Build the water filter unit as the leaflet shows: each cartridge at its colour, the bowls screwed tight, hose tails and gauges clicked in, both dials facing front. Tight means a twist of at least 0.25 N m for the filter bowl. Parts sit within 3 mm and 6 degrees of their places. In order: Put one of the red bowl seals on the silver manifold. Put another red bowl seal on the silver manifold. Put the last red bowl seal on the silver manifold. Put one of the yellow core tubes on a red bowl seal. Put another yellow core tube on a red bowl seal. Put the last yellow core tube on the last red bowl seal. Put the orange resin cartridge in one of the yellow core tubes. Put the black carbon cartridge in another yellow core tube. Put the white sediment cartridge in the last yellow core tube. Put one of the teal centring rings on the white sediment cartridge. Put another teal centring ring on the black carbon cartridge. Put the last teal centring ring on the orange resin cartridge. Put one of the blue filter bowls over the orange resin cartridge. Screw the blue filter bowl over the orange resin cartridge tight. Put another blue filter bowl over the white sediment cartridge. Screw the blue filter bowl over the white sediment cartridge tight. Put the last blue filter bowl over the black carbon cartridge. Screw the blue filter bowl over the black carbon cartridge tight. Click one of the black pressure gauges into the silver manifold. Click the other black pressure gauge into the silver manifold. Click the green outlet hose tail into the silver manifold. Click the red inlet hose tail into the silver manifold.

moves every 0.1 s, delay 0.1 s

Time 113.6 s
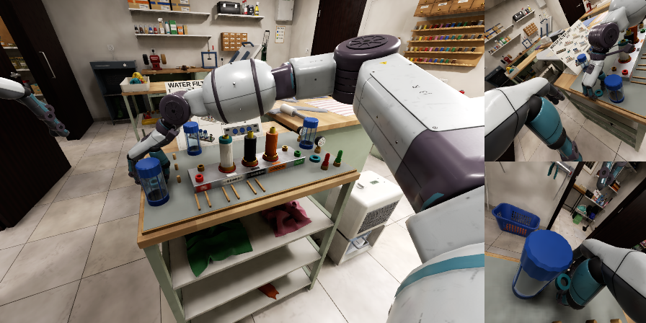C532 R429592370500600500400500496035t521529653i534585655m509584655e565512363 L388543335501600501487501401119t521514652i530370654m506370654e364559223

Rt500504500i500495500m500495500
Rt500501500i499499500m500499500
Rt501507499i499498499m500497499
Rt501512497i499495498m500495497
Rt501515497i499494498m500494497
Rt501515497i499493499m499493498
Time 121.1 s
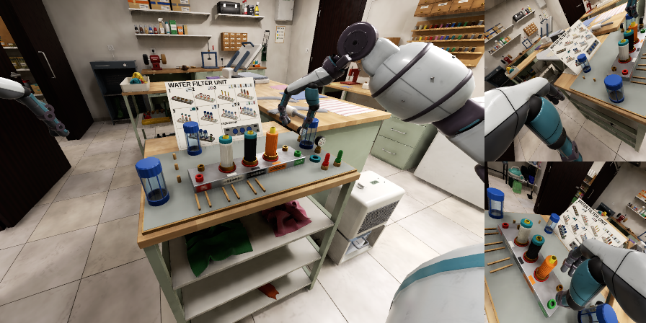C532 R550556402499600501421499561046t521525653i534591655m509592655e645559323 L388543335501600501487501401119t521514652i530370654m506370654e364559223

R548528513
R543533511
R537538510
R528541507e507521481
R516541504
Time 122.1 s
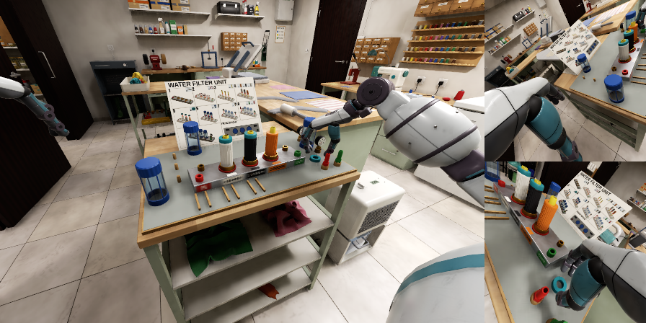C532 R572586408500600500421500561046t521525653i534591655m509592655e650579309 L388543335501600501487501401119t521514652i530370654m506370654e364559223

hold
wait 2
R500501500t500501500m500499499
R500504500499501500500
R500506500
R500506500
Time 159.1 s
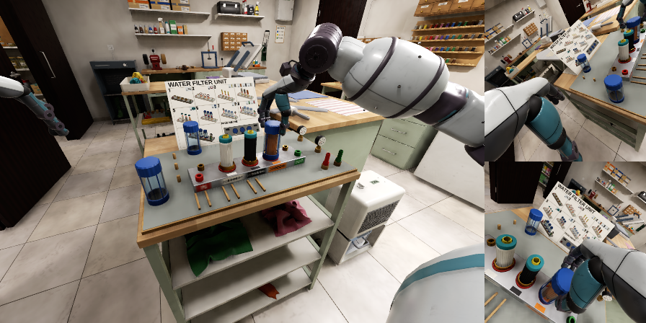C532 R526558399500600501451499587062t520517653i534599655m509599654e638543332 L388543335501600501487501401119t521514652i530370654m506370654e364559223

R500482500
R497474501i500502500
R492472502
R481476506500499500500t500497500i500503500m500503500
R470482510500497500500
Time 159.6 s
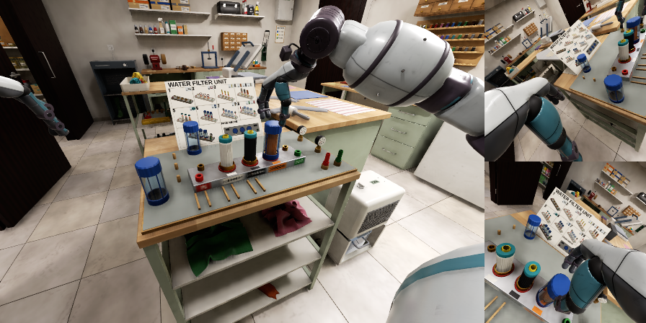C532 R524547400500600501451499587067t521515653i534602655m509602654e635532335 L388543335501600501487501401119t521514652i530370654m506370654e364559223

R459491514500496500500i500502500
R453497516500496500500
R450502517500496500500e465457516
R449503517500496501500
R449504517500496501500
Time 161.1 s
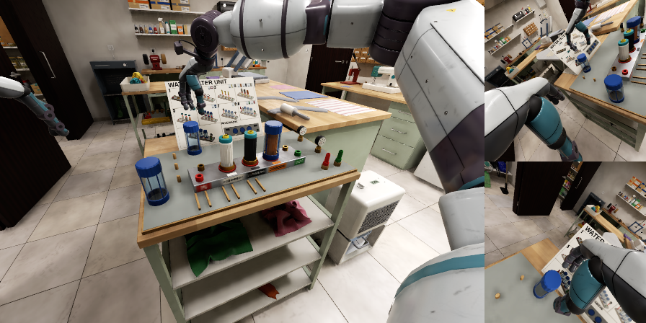C532 R453550423501600499435501576072t521512653i534604655m509604654e572492355 L388543335501600501487501401119t521513652i530370654m506370654e364559223

R493520503500499501500
R499513502
R501507500
R501503500
hold
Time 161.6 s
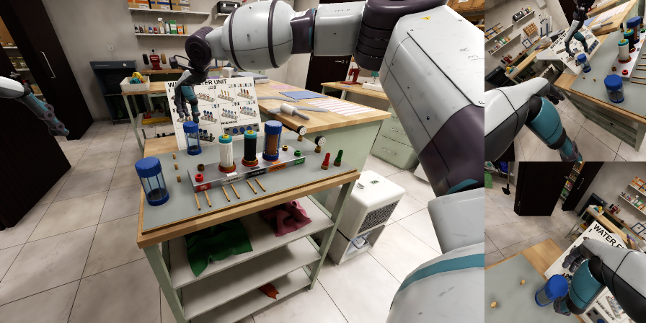C532 R449557424500600500434500575072t521512653i534604655m509604654e571494356 L388543335501600501487501401119t521514652i530370654m506370654e364559223

hold
hold
R500506498501499500500t500502500i500498500m500498500
R500512496t500504500m500499500
R500517497t500508500i500497500m500497500
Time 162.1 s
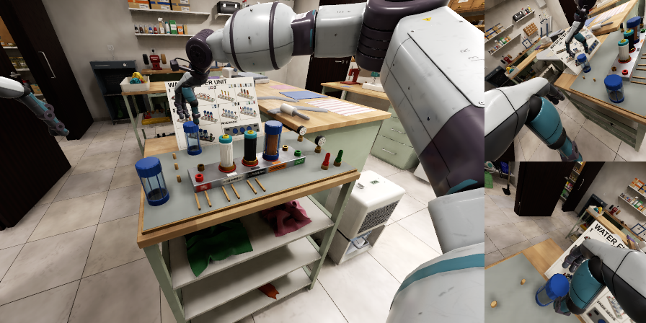C532 R449560423500600500433500574068t521515653i534603655m509603654e571495356 L388543335501600501487501401119t521514652i530370654m506370654e364559223

R500516499t500502500
R500515500i500499500m500499500
R500512500t500503500i500497500m500498500
R500507500t500501500i500499500m500499500
hold
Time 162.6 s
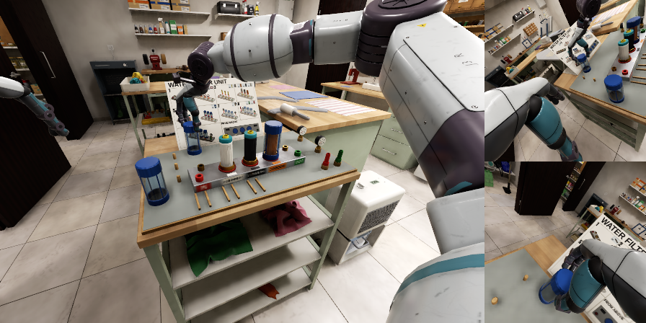C532 R449566423500600500433500574062t521518653i534600655m509601654e571497357 L388543335501600501487501401119t521514652i530370654m506370654e364559223

Rt500499500i500499500m500498500
Rt500503500i500496500m500497500
Rt500504500i500495500m500495500
Rt500504500i500495500m500495500
Rt500499500i500495500m500495500
Rt500499500i500499500m499500500
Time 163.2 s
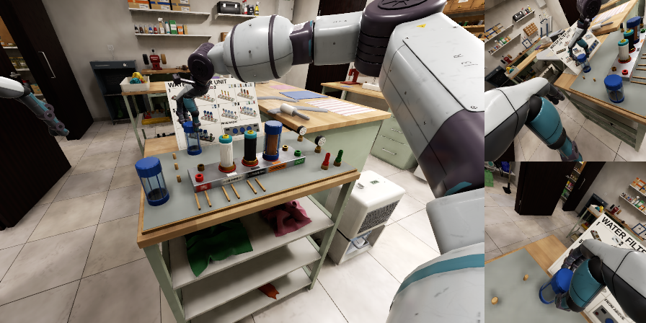C532 R449566423500600500433500574055t521519653i534594655m509595654e571497357 L388543335501600501487501401119t521513652i530370654m506370654e364559223

Rt501510499i500496499m500497499
Rt502521497i499493499m500493498
Rt502527495i499488498m500489497
Rm499488497
R501494499t502525495i499485498m499487497
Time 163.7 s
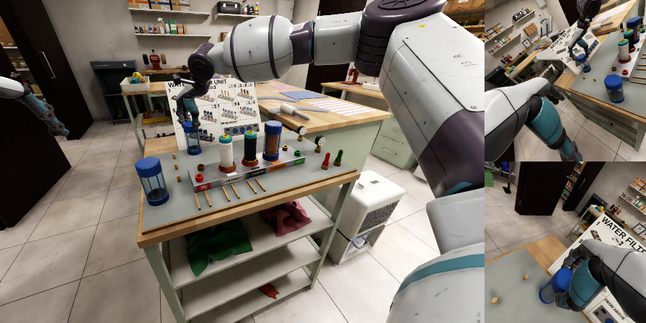C532 R449566423500600500433500574051t522523653i534595655m509594654e571497357 L388543335501600501487501401119t521514652i530370654m506370654e364559223

R502482498500499500500
R507469492
R515460483500498500500
R522458475500497500500
R528460470500496500500
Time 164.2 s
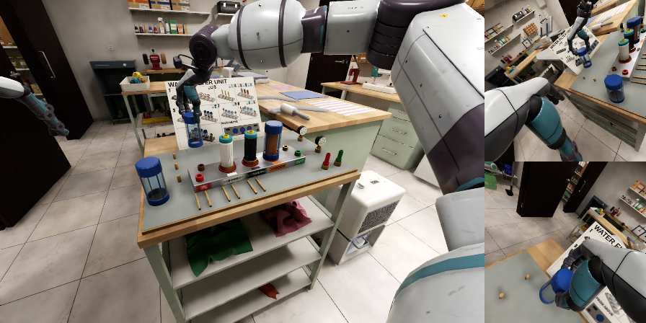C532 R455551417500600501431499573051t522522653i534594655m509594654e579492353 L388543335501600501487501401119t521514652i530370654m506370654e364559223

R531464467499496500500e539500488
R532466466499496499500
R532467465499496499500
R531467465499495499500
R532467465499495499500
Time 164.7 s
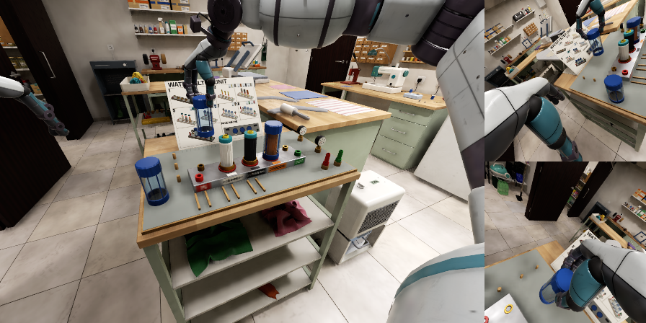C532 R472532398500600501425499567051t522522653i534594655m509594654e599493346 L388543335501600501487501401119t521514652i530370654m506370654e364559223

R532467465499496499500
R530471467499496499500
R527477471499496499500
R522487476499497499500e519512494
R516499482499498499500
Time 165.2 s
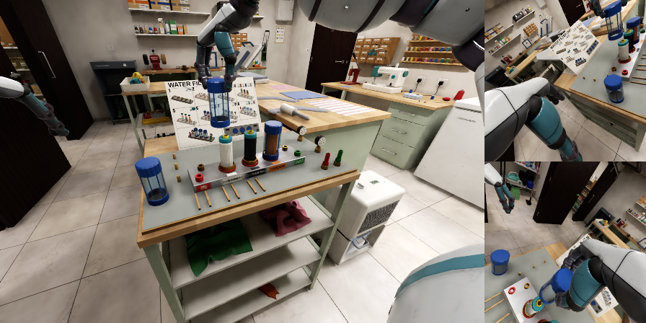C532 R485521384500600501422499562051t522522653i534594655m509594654e613497341 L388543335501600501487501401119t521514652i530370654m506370654e364559223

R510510489
R505516495
R501514499499499500500
R500509500
R500504500499500500500
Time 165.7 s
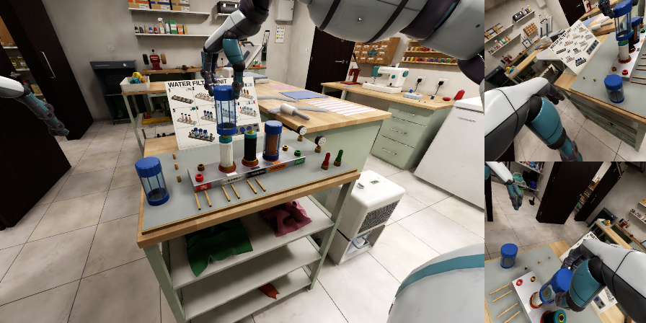C532 R488526381500600500421500561051t522522653i534594655m509594654e617502340 L388543335501600501487501401119t521514652i530370654m506370654e364559223

hold
hold
R500500500
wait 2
R498503500
R497506500
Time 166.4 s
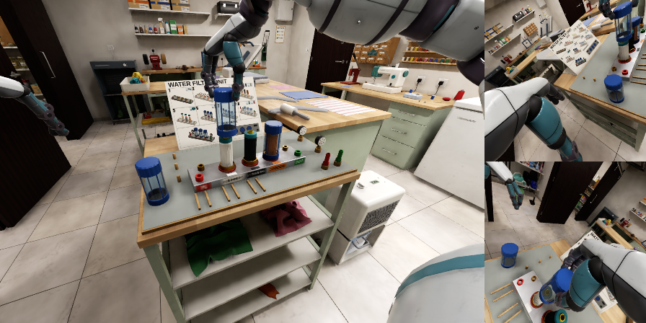C532 R487528381500600499421500561051t522522653i534594655m509594654e617502341 L388543335501600501487501401119t521514652i530370654m506370654e364559223

R497508499
R498510499
R500516500
R501522500
R501528500
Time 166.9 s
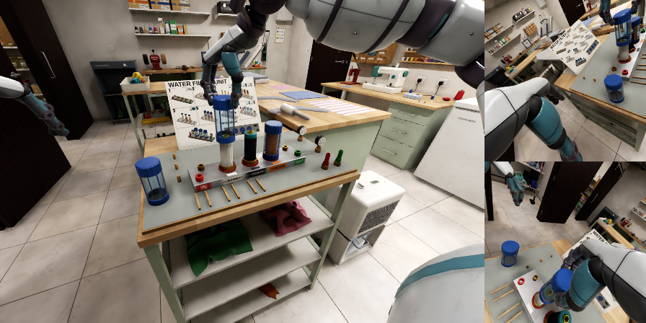C532 R487534381500600499421500561051t522522653i534594655m509594654e617504341 L388543335501600501487501401119t521514652i530370654m506370654e364559223

R501532500501500501500
R501533500
R501530500500500501500
R500522500
R500516500
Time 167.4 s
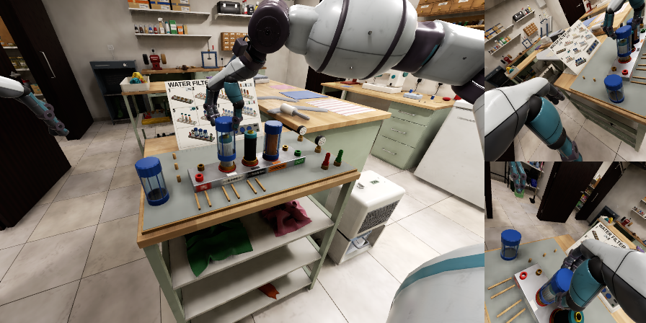C532 R487550381499600500421499561051t522522653i534594655m509594654e620511342 L388543335501600501487501401119t521513652i530370654m506370654e364559223

R500509500
R500505500
hold
R500501500
hold
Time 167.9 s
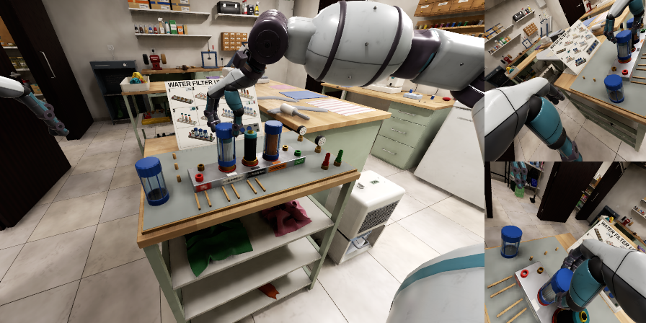C532 R487552381499600500421499561051t522522653i534594655m509594654e621512342 L388543335501600501487501401119t521514652i530370654m506370654e364559223

hold
Rt501526495m500489498
hold
hold
R500501499
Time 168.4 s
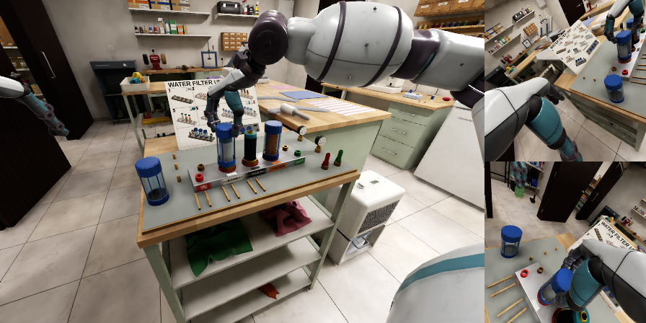C532 R487553381499600500421499561051t521522653i534594655m509594655e621512342 L388543335501600501487501401119t521514652i530370654m506370654e364559223

R500502499
R500504499
R500504500500502500500
R500503500500513500500
R500502499500525500500
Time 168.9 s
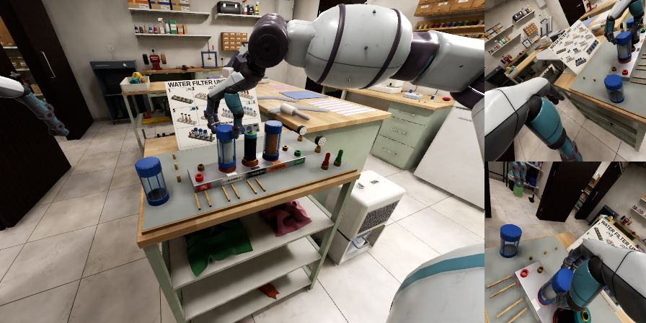C532 R487554381499600500429499570051t520523653i534594655m509594655e620511342 L388543335501600501487501401119t521513652i530370654m506370654e364559223

R500502499500531500500
R500502499500533499500
R500501499499533499500
R500501500499531500500
R500501500500520500500
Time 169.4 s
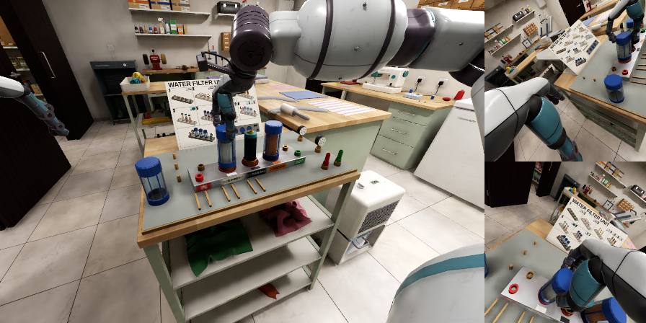C532 R487554381497600499476500597051t520523653i534594655m509594655e612499343 L388543335501600501487501401119t521513652i530370654m506370654e364559223

Rt504525495i497486498m500487497
hold
R501501500
R500500500500500500500t502519497i499489498m500491498
Rt500507499i500496499m500497499
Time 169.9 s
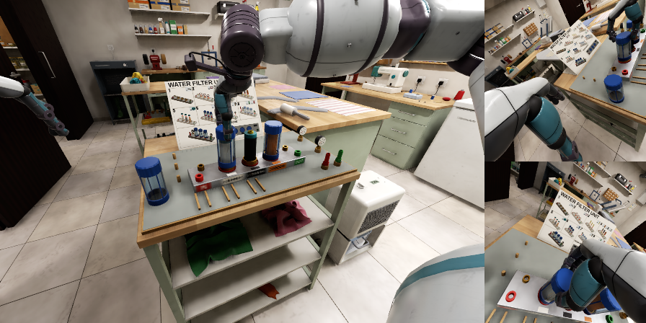C532 R487554381498600500478500598053t522522653i534595655m509594655e610496343 L388543335501600501487501401119t521514652i530370654m506370654e364559223

Rt499500500i501500500m500501500
Rt499500500i500501500
Rt499500500m500501500
Rt499500500i499501500m500501500
Rt500497500i500503500m500503500
Rt500496500i500504500m500504500
Ri500503500m500503500
Rt500499500i500500499m500501500
R500499500t500498500i500501500m500501500
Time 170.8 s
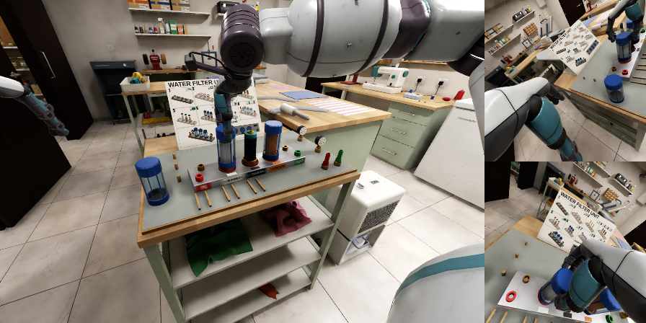C532 R487554381498600500478500598062t521517653i533600655m509600655e610496343 L388543335501600501487501401119t521514652i530370654m506370654e364559223

R500492500
R500484500
R500481501
R499483503500500499500
R498489511
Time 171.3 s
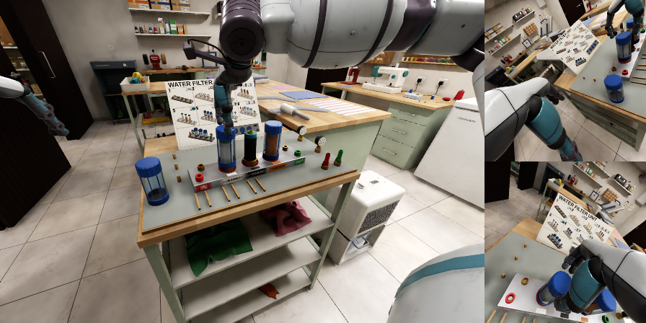C532 R487546382499600500478500598065t521515653i534601655m509600655e609494342 L388543335501600501487501401119t521513652i530370654m506370654e364559223

R496496517500500498500
R497502517
R498504512500500499500
R499506506
R500506502
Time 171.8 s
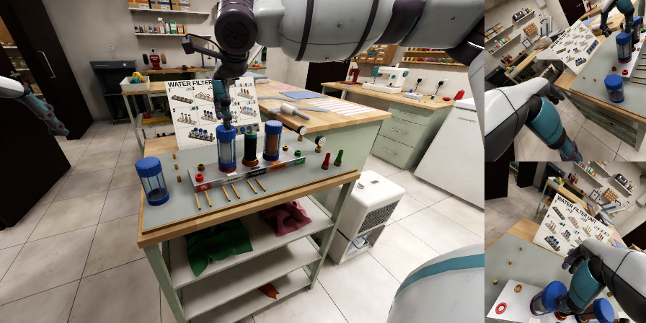C532 R486547388500600500478501598065t521515653i534601655m509600655e606492342 L388543335501600501487501401119t521514652i530370654m506370654e364559223

R500505500
Rt501500500
Rt501500500
hold
hold
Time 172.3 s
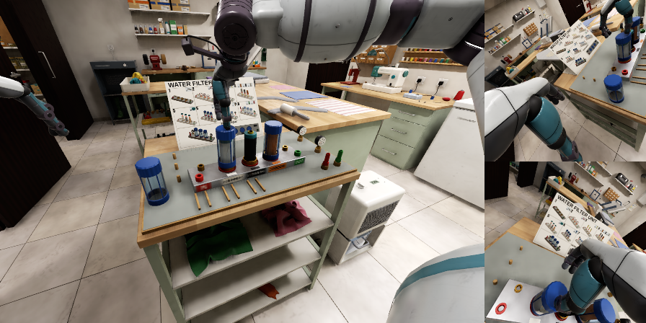C532 R486547388500600499478501598065t521515653i534601655m509600655e606492343 L388543335501600501487501401119t521514652i530370654m506370654e364559223

R496504500t502500500
R492504501
R489504502
R489504504
R490504506t504501501
R491503508t504502501
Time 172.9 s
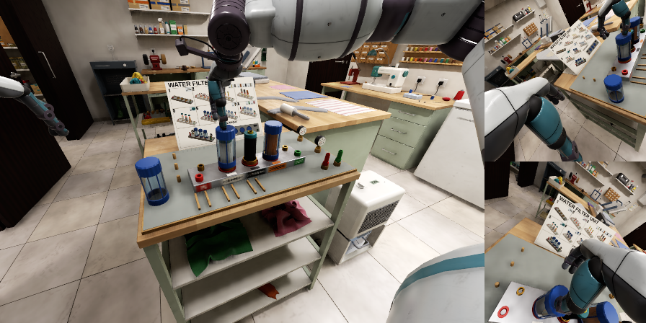C532 R481548389501600499478501598066t520514653i534601655m509600655e601489344 L388543335501600501487501401119t521514652i530370654m506370654e364559223

R493503510
R495504511
R497504511t504504500
R500503512t504505500
R502503511t503506500
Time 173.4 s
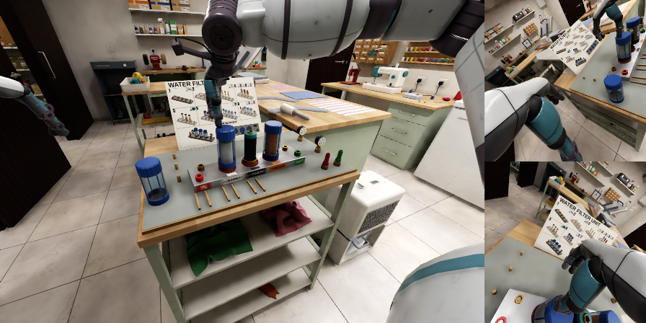C532 R479548394501600499478501598067t522513654i534601655m509600655e599488345 L388543335501600501487501401119t521514652i530370654m506370654e364559223

R505504511t502506500
R507504510t501507500
R509504509
R510504506
R511504504t498505499
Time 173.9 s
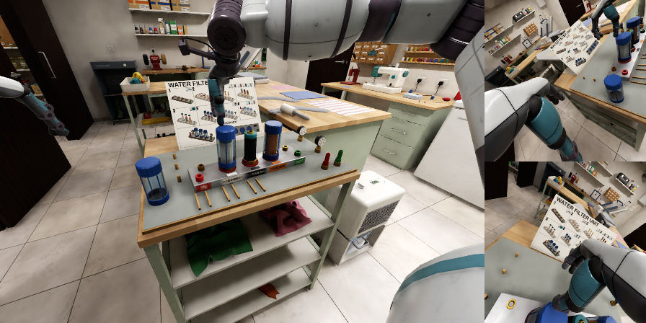C532 R482548398500600499478501598064t525516654i534601655m509600655e601490345 L388543335501600501487501401119t521514652i530370654m506370654e364559223

R512504502t497504499
R512504500t496502500
R512504497t495501500
R511504495t495499500
R509504492t495497500
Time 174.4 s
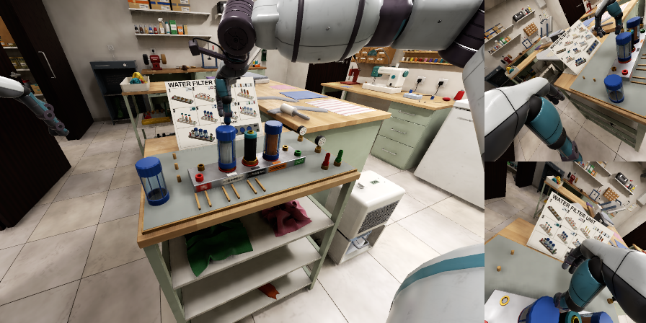C532 R488548397500600499479501598058t523522653i534601655m509600655e607494343 L388543335501600501487501401119t521514652i530370654m506370654e364559223

R507504491t496495500
R505504490t498493501
R502503489t499492501
R499504488t500491501
R497504489t502493500
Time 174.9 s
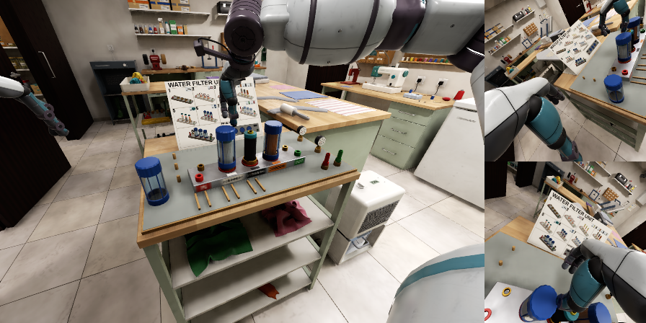C532 R490548393500600499478501598062t518518653i534601655m509600655e609495342 L388543335501600501487501401119t521514652i530370654m506370654e364559223

R495504489t503494500
R493503491t504495500
R491503493t504496500
R490503494t504498500
R489503496t505499501
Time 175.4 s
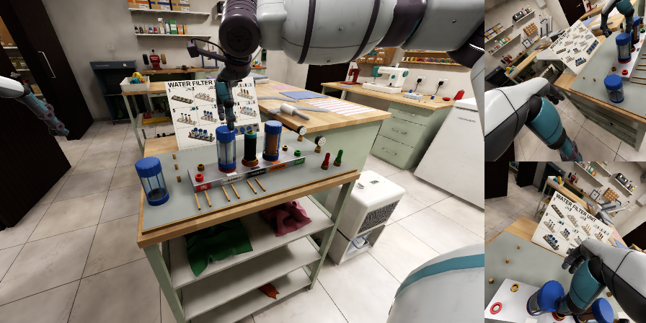C532 R487548389501600499478501598068t519513653i534601655m509600655e606492342 L388543335501600501487501401119t521514652i530370654m506370654e364559223

R489503498
R489504501t504500501
R489504504t504501500
R490504506
R491503508t504503500
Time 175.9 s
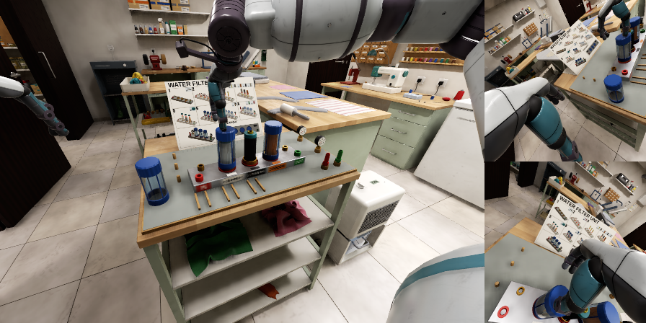C532 R482548389501600499478501598068t521512653i534601655m509600655e601488343 L388543335501600501487501401119t521514652i530370654m506370654e364559223

R493503509t504503500
R495503511t504504500
R498503511t503505500
R500504512
R503503512t502506500
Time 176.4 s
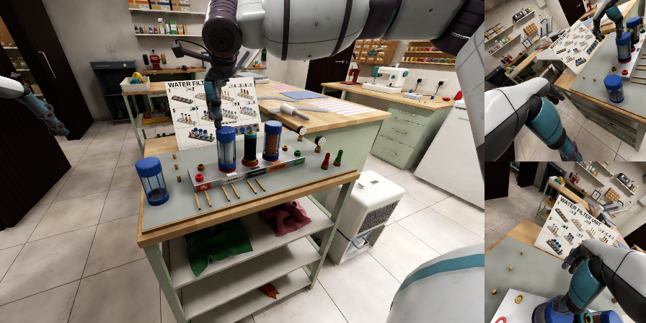C532 R479549394501600499478501598068t524513653i534601655m509600655e598488344 L388543335501600501487501401119t521514652i530370654m506370654e364559223

R505503511t501506500
R507504510t499506500
R509504508t498506500
R510504506t497505500
R511503504t496504500
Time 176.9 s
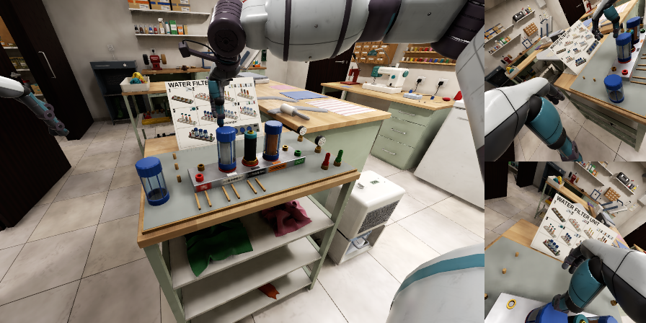C532 R482549398500600499478501598063t525517653i534601655m509600655e601490344 L388543335501600501487501401119t521514652i530370654m506370654e364559223

R512504502t496502500
R512504500t495500500
R512504497
R511504494t496497500
R509504492t496496500
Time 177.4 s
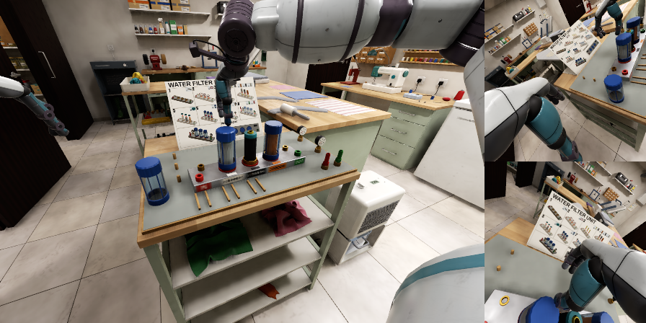C532 R488549398500600499479501598059t522521653i534601655m509600655e607493343 L388543335501600501487501401119t521514652i530370654m506370654e364559223

R507504491t497494500
R504504490t499493500
R502504489t500492500
R499504488
R497503488t503493501
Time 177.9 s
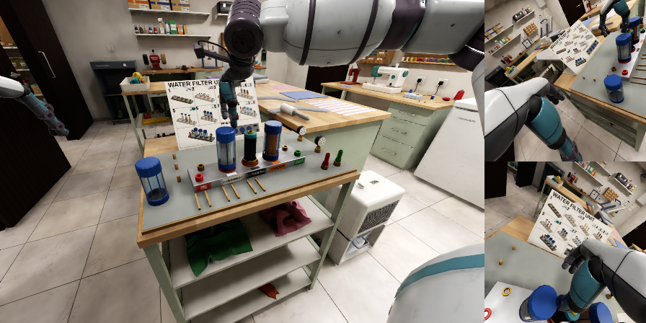C532 R490549393500600499478501598064t517516653i534601655m509600655e609494342 L388543335501600501487501401119t521514652i530370654m506370654e364559223

R495503489t504495501
R493503491t505496501
R491503493
R490504494t504499500
R489504497t504500500
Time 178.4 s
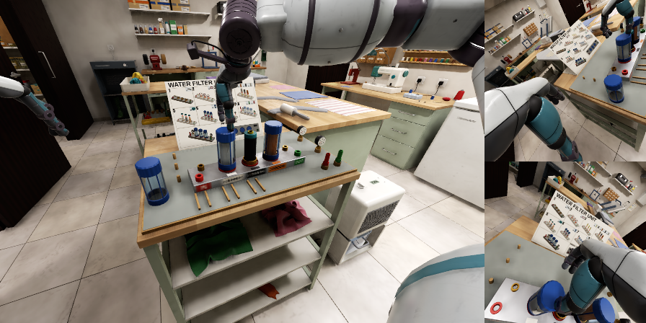C532 R487549389501600499478501598068t520513653i534601655m509600655e606491342 L388543335501600501487501401119t521514652i530370654m506370654e364559223

R489504499t504500500
R489503501
R489503503t504501501
R490504506t504502501
R492504508
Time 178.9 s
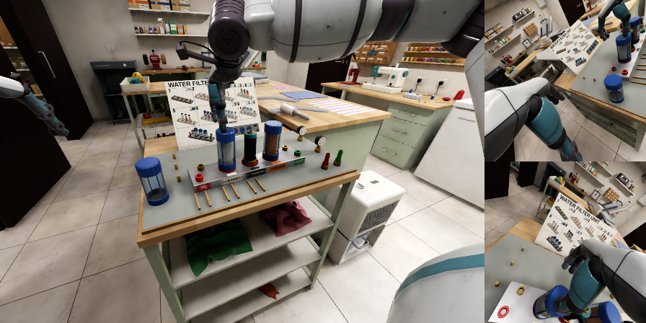C532 R481549389501600499478501598068t521512654i534601655m509600655e601488343 L388543335501600501487501401119t521514652i530370654m506370654e364559223

R494504509t505504500
R495504511
R497504512t504505500
R500504512t503505500
R503504511t502506500
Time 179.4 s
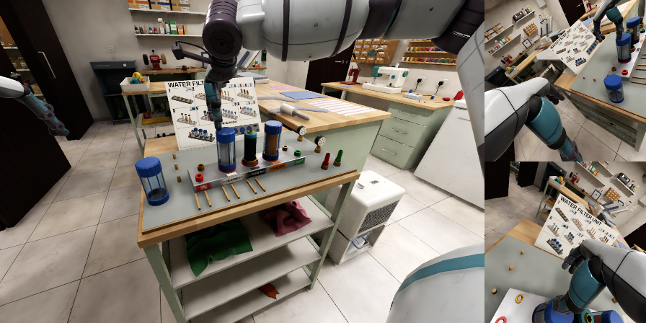C532 R479549394501600499478501598068t524512654i534601655m509600655e598487344 L388543335501600501487501401119t521514652i530370654m506370654e364559223

R504503510
R503503507t499507500
R502503504t498506499
Rt498506499
Rt498505499
